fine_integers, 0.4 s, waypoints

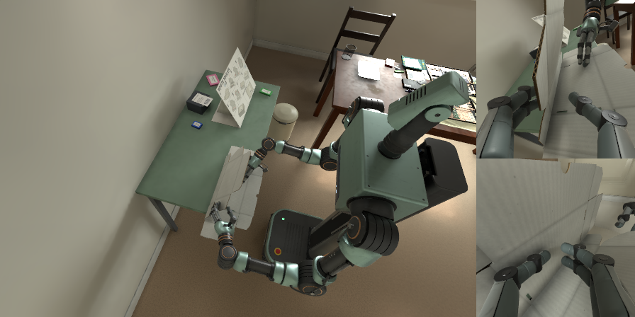R 486 -54 829, 38 71 -59, -1 64 77, 16, tips 0 -17 145, 12 16 147, -12 16 147. L 526 150 907, 34 -89 -31, -84 -14 -52, 39, tips 0 29 146, 12 -26 146, -12 -28 146. Base. Camera 409 497 1906, 10 -53 -84, -96 -26 5
48588,-5364,82863,2265,25126,11815,1562,0,-1654,14508,1152,1618,14680,-1151,1618,14680,52560,15016,90660,14443,-17779,15757,3856,0,2889,14552,1152,-2558,14609,-1152,-2795,14623,0,0,0

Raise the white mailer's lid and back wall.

48508,-5486,82117,2319,25210,11767,3761,0,-3797,14906,1152,1655,14692,-1151,1655,14692,48944,15359,87079,12176,-21240,17804,3826,0,2929,14576,1152,-2488,14615,-1152,-2757,14700,12,-1,0
